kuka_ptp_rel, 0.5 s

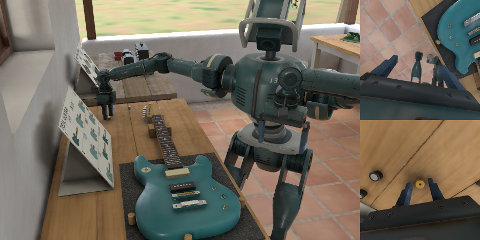R joints 91 107 -106 55 -81 78 -156, 142 -775 23, 1 1 -100, -98 -22 -2, 42. L joints 119 47 -95 114 -65 97 -112, 378 176 245, 0 0 -100, 0 -100 0, 110. Torso joints 344. Base. Camera 1293 435 745, -75 -51 -42, -55 83 -2

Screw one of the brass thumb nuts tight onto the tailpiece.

R: PTP_REL {A1 -0.09, A2 -0.10, A3 -0.57, A4 0.02, A5 0.43, A6 -0.55, A7 0.51}
R: GRIP(2.0)
